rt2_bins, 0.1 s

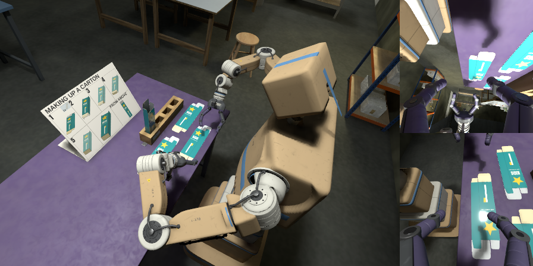R 329 -163 106, -6 64 -76, 99 -2 -10, 76, tips 0 -46 146, 0 47 147. L 346 67 109, -12 -70 -70, 99 0 -17, 73, tips 0 45 146, 0 -44 147. Base. Camera 133 579 961, 20 -61 -77, -90 -43 10

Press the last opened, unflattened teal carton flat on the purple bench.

0 126 120 136 128 128 128 101 128 128 128 128 128 128 126 136 136 128 128 128 107 128 128 128 128 128 128 128 128 128
